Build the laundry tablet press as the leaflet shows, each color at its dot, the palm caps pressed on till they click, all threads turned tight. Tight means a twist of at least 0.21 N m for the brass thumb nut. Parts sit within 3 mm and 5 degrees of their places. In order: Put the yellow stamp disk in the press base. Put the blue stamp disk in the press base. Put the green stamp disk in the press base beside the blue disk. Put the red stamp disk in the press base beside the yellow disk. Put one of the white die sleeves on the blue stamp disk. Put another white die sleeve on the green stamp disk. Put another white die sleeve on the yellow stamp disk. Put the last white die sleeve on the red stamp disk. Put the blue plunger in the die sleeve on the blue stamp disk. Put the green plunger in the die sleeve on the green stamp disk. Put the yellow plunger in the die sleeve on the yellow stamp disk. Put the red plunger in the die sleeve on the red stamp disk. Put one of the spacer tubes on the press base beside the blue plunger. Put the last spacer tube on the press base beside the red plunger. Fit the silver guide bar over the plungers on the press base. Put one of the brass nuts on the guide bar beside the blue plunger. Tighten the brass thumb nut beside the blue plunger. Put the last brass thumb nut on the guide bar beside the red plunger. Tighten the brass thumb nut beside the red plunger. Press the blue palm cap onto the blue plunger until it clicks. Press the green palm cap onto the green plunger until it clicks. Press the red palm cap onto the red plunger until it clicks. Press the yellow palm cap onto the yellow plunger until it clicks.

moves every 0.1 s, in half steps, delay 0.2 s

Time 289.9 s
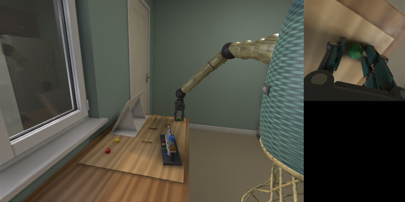C516 R560631564500600500600500500047e636487528

R501500503500500500460
R500500500500500500469
hold
hold
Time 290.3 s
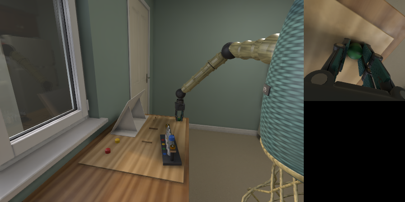C516 R560631564500600500600500500030e636487528

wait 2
R499488497
R497470493
R493446475e534482499
R487430452
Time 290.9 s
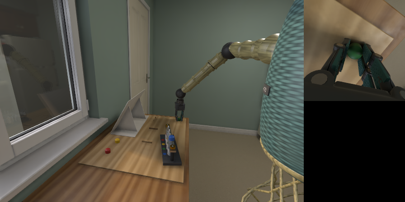C516 R560630564500600500600500500030e638485528

R479428428
R474436411
R469446401e517478497
R468454395e504484498
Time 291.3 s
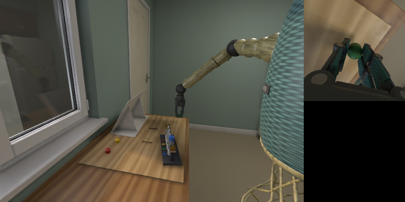C516 R557616554500600501600500500030e646479527

R468460391e494482498
R468466391e484482499
R468472391e481484499
R468476391
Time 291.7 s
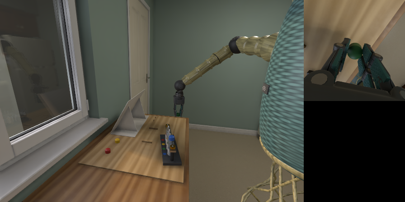C516 R551607532500600501600500500030e645474527

R471478395
R469480396499498502500e456480497
R471484397e452484496
R474486400e446484494
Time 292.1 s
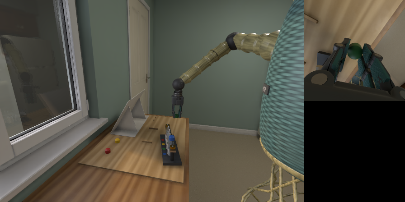C516 R544601509500600501600500500030e635469526

R474486400e434480491
R472486396e426480488
R468484391e423480485
R468484391e416484481
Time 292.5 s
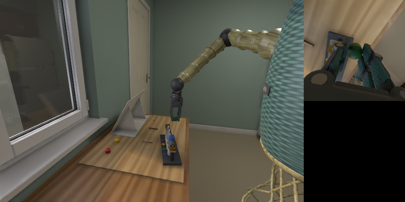C516 R537598484500600501600500501030e621464524

R470486392e415486478
R471492395e411490475
R473502401e410498472
R474506411e416502471
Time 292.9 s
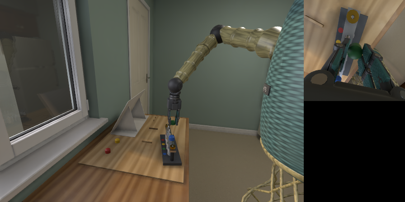C516 R531595464500600501600500501030e602461519

R481512436e439508480
R491514464e461510486
R498510489e486508495
R501504498e497506498
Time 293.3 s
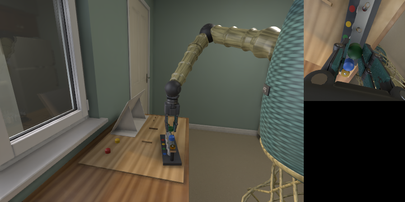C516 R526597447500600501600500501030e588462514

R500500500e502502501
hold
hold
R502502501
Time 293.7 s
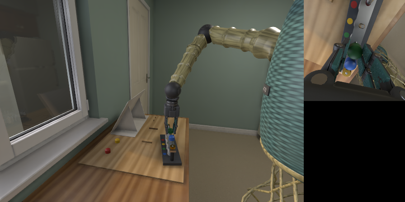C516 R526598447499600500600501501030e587462515

R502506501500498500500
R502510501
R500510500
R499508497
